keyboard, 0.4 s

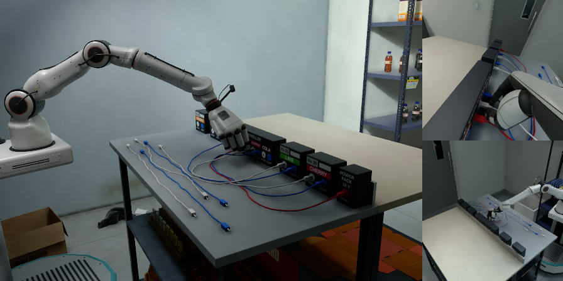R 113 448 1392, 34 92 18, 38 4 -93, 3, tips 21 50 176, 22 87 179, 9 62 100, -14 57 91, -31 57 80. Base. Camera 492, -1 28 96, 100 4 0

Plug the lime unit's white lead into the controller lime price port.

> a4 r26 w10 q1 z6 index 0 -2 0 middle -1 1 4 ring 0 -1 1 little 0 0 2 B 0 0 -0.1
